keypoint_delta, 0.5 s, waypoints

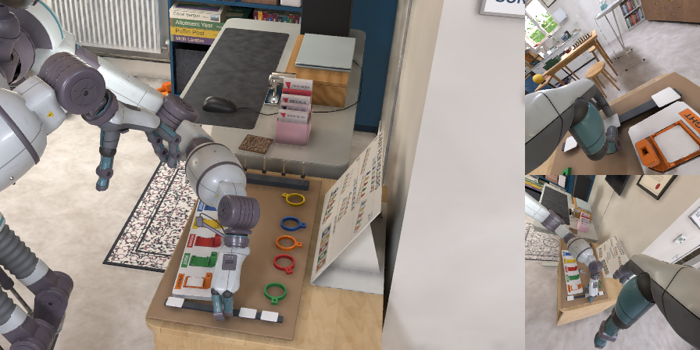R -216 706 1081, 0 100 0, 75 0 67, 119, tips 21 -14 152, 30 130 154, 6 130 155. L -55 1217 1228, 0 100 -3, 9 3 100, 11, tips 24 -35 133, 26 -80 135, 9 -54 87. Camera 1230, 2 55 84, 100 -3 0

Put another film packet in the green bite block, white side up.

R500500500t500500500i500500500m500500500 L493461513502500491504501513t500498499i500504499m500499494
